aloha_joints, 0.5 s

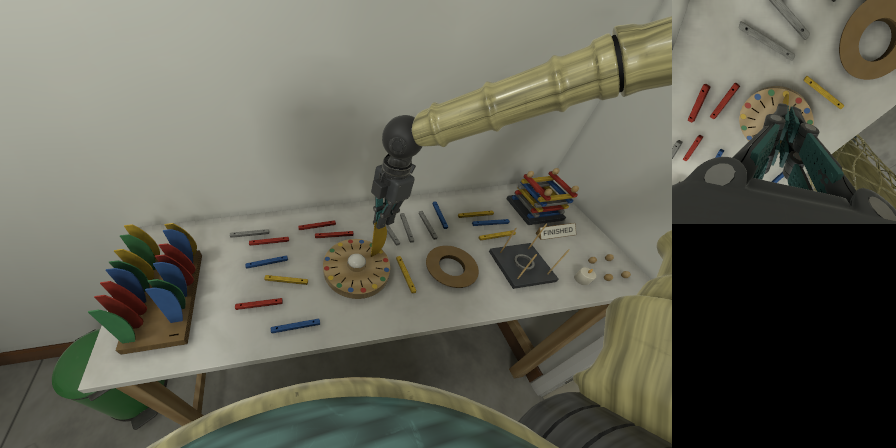R joints 133 49 31 119 -71 -55 -57, 628 -285 164, -3 7 -100, -96 -29 0, 2. Torso joints 661. Base. Camera 127 -22 730, 66 -18 -73, -26 -97 0
[2.318, 0.848, 0.533, 2.081, -1.240, -0.956, -0.999, 0.02, 0.661, 0.000, 0.000, 0.000]

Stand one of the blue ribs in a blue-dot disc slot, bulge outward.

[2.318, 0.849, 0.532, 2.081, -1.240, -0.956, -1.000, 0.11, 0.661, 0.000, 0.000, 0.000]
